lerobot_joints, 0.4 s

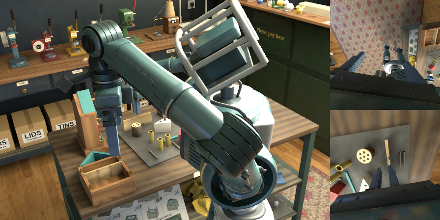R joints 79 94 -93 72 -83 77 -55, 307 -671 106, 1 2 -100, 52 -85 -1, 19. L joints 163 41 -119 91 -38 112 -133, 327 228 535, 0 0 -100, 0 -100 0, 110. Torso joints 487. Base. Camera 257 877 935, -5 -88 -48, -100 9 -5
{"right_j1.pos": 78.7, "right_j2.pos": 94.5, "right_j3.pos": -93.3, "right_j4.pos": 71.6, "right_j5.pos": -83.3, "right_j6.pos": 76.6, "right_j7.pos": -55.2, "right_grip.pos": 17, "left_j1.pos": 162.6, "left_j2.pos": 40.7, "left_j3.pos": -119.2, "left_j4.pos": 91.3, "left_j5.pos": -37.7, "left_j6.pos": 112.4, "left_j7.pos": -133.1, "left_grip.pos": 100, "t1.pos": 487.4, "forward.pos": 0.0, "left.pos": 0.0, "turn_left.pos": 0.0}

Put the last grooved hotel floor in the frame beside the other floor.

{"right_j1.pos": 78.3, "right_j2.pos": 93.5, "right_j3.pos": -93.1, "right_j4.pos": 68.1, "right_j5.pos": -82.8, "right_j6.pos": 76.3, "right_j7.pos": -52.6, "right_grip.pos": 17, "left_j1.pos": 162.6, "left_j2.pos": 40.7, "left_j3.pos": -119.2, "left_j4.pos": 91.3, "left_j5.pos": -37.6, "left_j6.pos": 112.4, "left_j7.pos": -133.0, "left_grip.pos": 100, "t1.pos": 487.4, "forward.pos": 0.1, "left.pos": 0.1, "turn_left.pos": 0.0}
